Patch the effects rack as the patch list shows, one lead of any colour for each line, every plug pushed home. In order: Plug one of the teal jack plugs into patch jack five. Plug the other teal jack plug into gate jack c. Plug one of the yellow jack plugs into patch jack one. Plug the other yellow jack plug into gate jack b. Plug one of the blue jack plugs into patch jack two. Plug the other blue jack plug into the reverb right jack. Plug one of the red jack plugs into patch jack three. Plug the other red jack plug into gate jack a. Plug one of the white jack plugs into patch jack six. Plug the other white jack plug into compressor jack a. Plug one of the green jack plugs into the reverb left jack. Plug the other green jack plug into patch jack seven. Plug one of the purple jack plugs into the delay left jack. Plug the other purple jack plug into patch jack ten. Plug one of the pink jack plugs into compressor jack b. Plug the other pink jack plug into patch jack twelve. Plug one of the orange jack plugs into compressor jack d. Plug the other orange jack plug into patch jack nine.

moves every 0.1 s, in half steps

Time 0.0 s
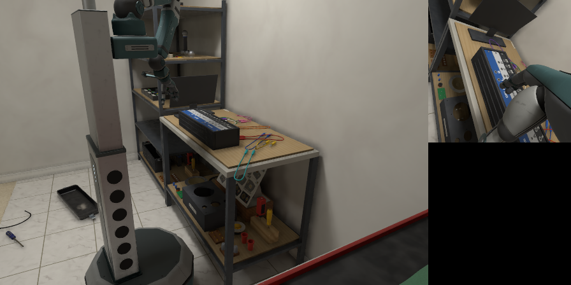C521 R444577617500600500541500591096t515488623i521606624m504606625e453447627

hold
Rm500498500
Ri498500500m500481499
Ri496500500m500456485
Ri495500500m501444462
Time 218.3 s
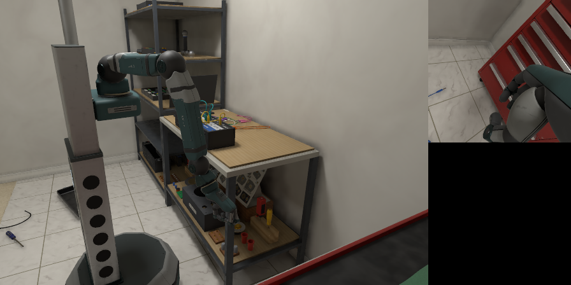C521 R515660460497600502580503440012t517528606i517566607m507543574e469523490

R501568492
R499528497
R500502500
hold
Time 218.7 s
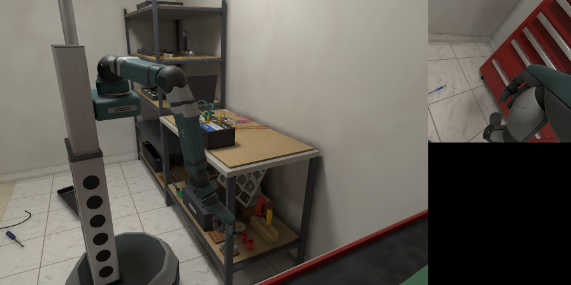C521 R515669459498600502580503440012t517528606i517566607m507543574e468532489

R502498501500500500500
R500500500
R500502500
R500506500
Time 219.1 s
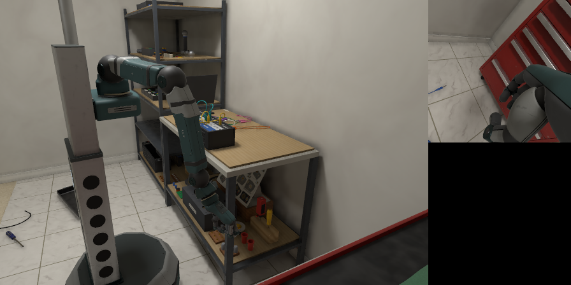C521 R515669459498600502580503440012t517528606i517566607m507543574e468532489

R500512500e500512500
R500520500e500520500
R500526500e501526498
R500532500e500532500
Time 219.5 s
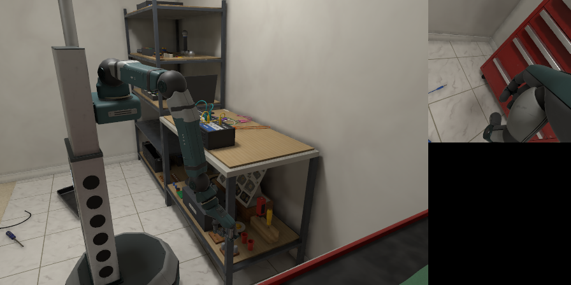C521 R515674459498600502580503440012t517528606i517566607m507543574e468536489

R500538500e500538500
R500544500e500546500
R500552500e500552500
R500554500e500556500
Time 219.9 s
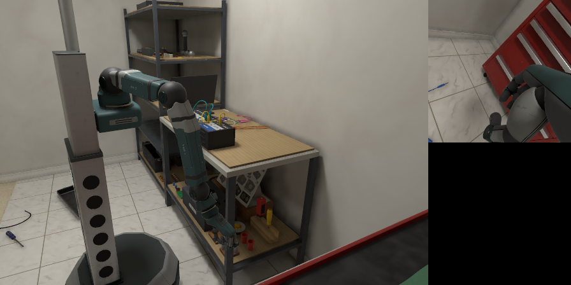C521 R515684459498600502580503440012t517528606i517566607m507543574e468546489

R500550500e500552500
R500544500e500544500
R500542500e500542500
R499542502e500542500
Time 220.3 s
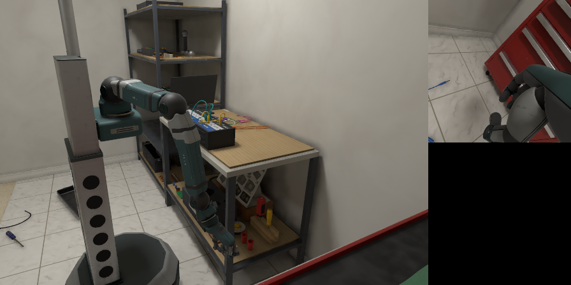C521 R515693459498600502580503440012t517528606i517566607m507543574e468555489

R499540502e500540500
R500538500e500538500
R500538500e500538500
R500538500e500538500
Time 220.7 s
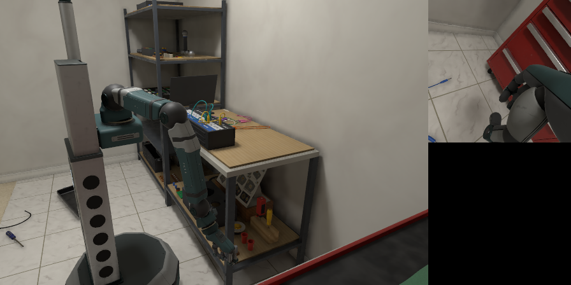C521 R515700459498600502580503440012t517528606i517566607m507543574e468564490

R500540500e500540500
R500540500e500540500
R498540499e500540500
R500536500e500536500
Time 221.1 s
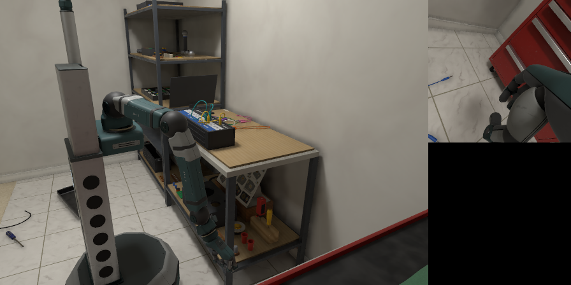C521 R515710459498600502580503440012t517528606i517566607m507543574e468572489

R500538500e500538500
R500540500e500540500
R500542500e500542500
R500540500e500542500
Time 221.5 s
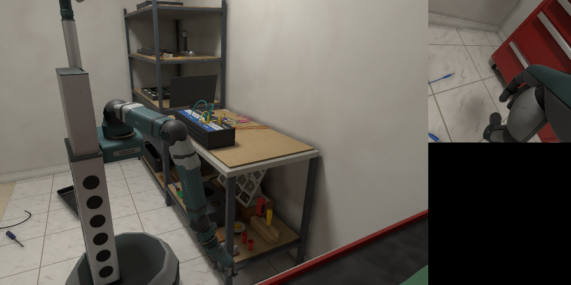C521 R515718459498600502580503440012t517528606i517566607m507543574e468580489

R500534500e500534500
R500532500e500532500
R500532500e500532500
R500534500e500534500
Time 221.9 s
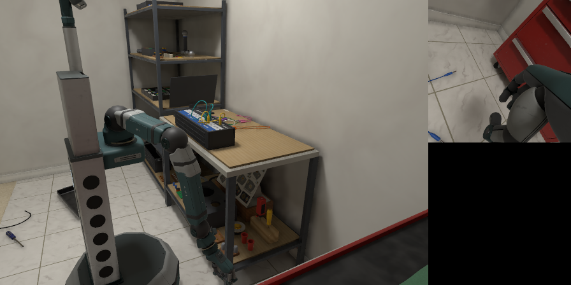C521 R515725459498600502580503440012t517528606i517566607m507543574e468587489

R500532500e500532500
R500532500e500532500
R500532500e500532500
R500534500e500534500
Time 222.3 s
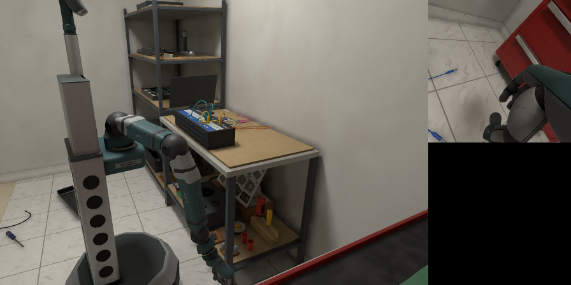C521 R515732459498600502580503440012t517528606i517566607m507543574e468594489

R500532500e500532500
R500532500e500532500
R500530500e502530501
R500538500e500538500
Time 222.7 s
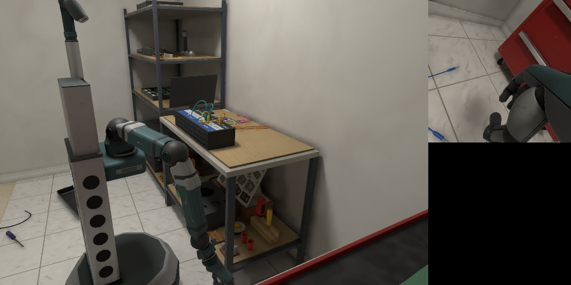C521 R515738459498600502580503440012t517528606i517566607m507543574e468601489

R500542500e500542500
R500542500e500542500
R500536500e501538498
R500540500e500542500
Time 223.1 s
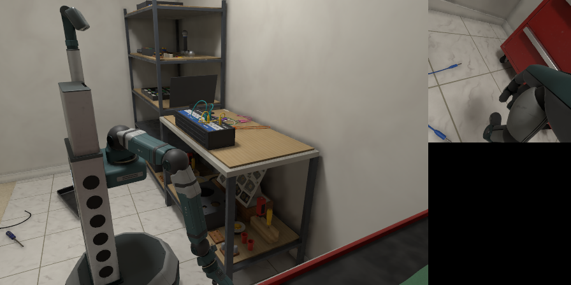C521 R515747459498600502580503440012t517528606i517566607m507543574e468609489

R499544502e500544500
R500542500e500542500
R500538500e500538500
R500536500e499536497
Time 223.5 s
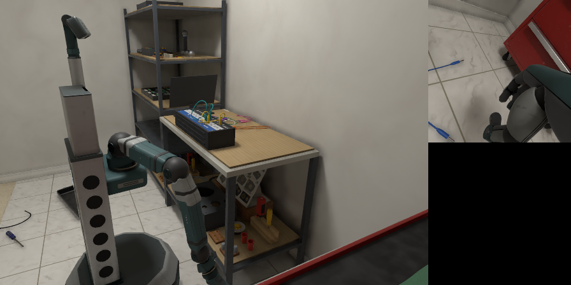C521 R515755459498600502580503440012t517528606i517566607m507543574e468617489

R500538500e500538500
R500540500e500540500
R500540500e500540500
R500538500e500540500
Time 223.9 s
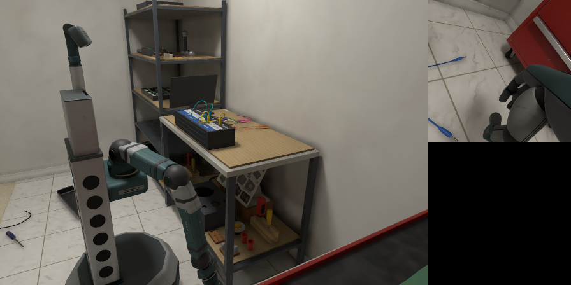C521 R515763459498600502580503440012t517528606i517566607m507543574e468625489

R500534500e500534500
R500530500e502530501
R500522500e503522499
R500514500
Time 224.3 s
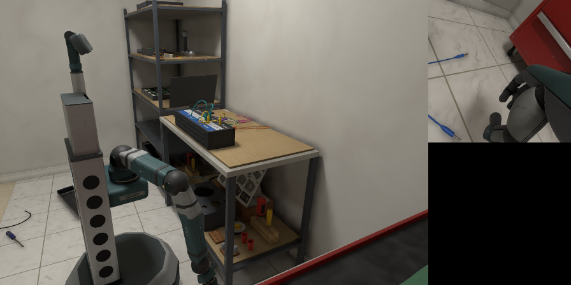C521 R515769459498600502580503440012t517528606i517566607m507543574e468632489

R500506500
Re500502500
hold
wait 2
R500502500e500502500
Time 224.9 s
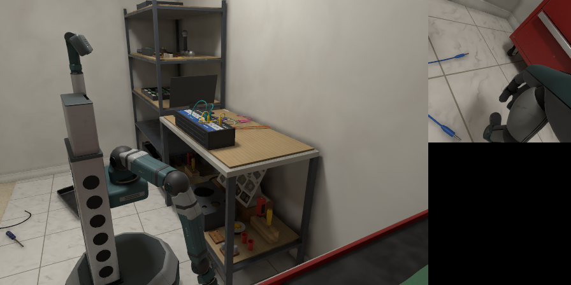C521 R515769459498600502580503440012t517528606i517566607m507543574e468632489

R500510500e500510500
R500522500e500522500
R500534500e500534500
R500544500e500546500
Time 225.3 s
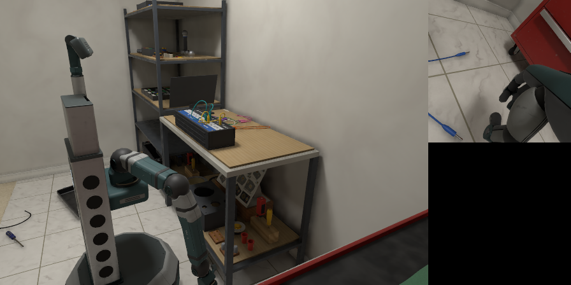C521 R515773459498600502580503440012t517528606i517566607m507543574e468636489

R500552500e500552500
R500552500e500552500
R500550500e500550500
R500546500e500546500
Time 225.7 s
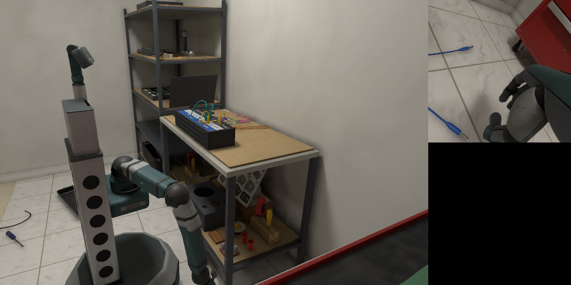C521 R515784459498600502580503440012t517528606i517566607m507543574e468647489

R500546500e500546500
R500548500e500548500
R499548502e500548500
R499544502e500544500
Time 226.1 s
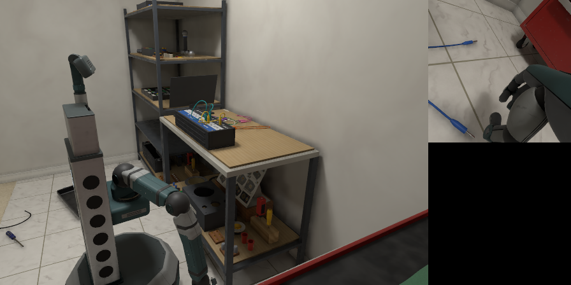C521 R515794459498600502580503440012t517528606i517566607m507543574e468657489

R500540500e500540500
R500540500e500540500
R500540500e500540500
R500540500e500540500
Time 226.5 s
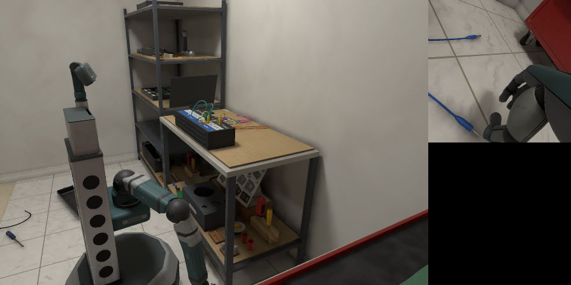C521 R515802459498600502580503440012t517528606i517566607m507543574e468665490

R500538500e500538500
R500534500e500534500
R500524500e501524498
R500512500e501512498
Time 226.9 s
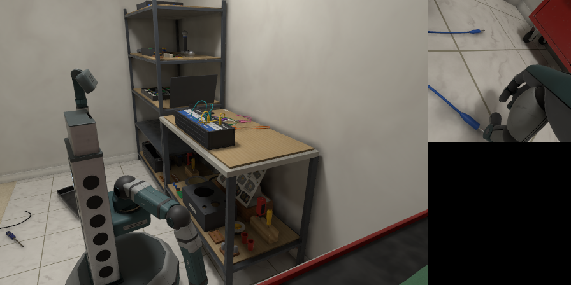C521 R515809459498600502580503440012t517528606i517566607m507543574e468672490

hold
hold
hold
hold
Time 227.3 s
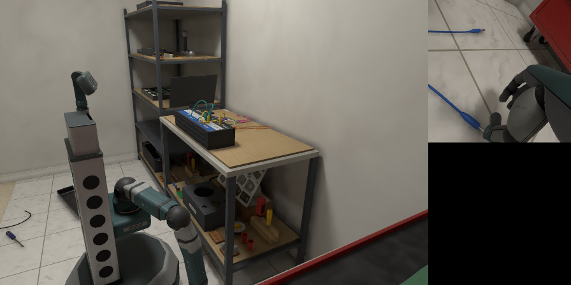C521 R515809459498600502580503440012t517528606i517566607m507543574e468672489

R498528499
R498556499t500502499i500498499m500500499
R496570501t500501500i500500501m500501500
R496566499t500503499i500497499m500500499
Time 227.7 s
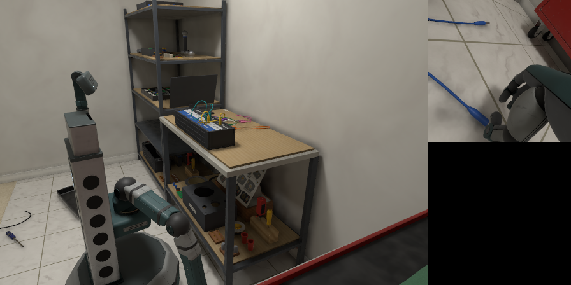C521 R515819459498600502580503440011t517529606i517565607m507543574e468681490

R496564499t500500501i500500501m500500501
R498562499
R498554499
R498544499501502498500
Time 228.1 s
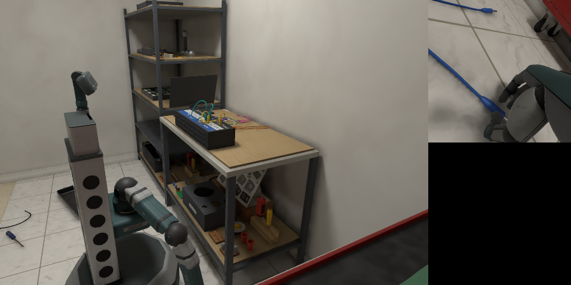C521 R514831459497600502580503440010t517529607i518565608m507543574e465695492

R500526500
R500510500
hold
hold
R500504500
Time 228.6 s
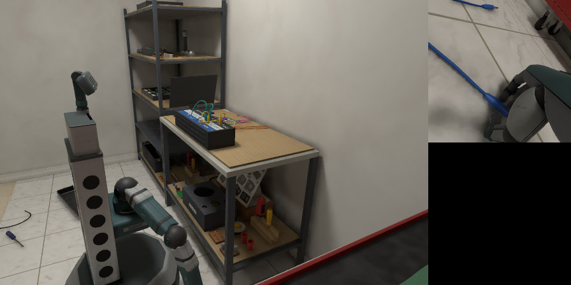C521 R514834459498600502579503439010t517529607i518565608m507543574e464699492

R500506500
R500506500
hold
Ri499502501
hold
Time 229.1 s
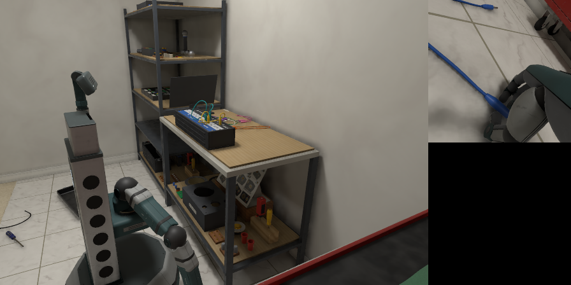C521 R514834458499600502579502439010t517529607i518564607m507543574e463699493

Rt500505500i500497501
hold
Ri500496501
Rt500503500i500496501
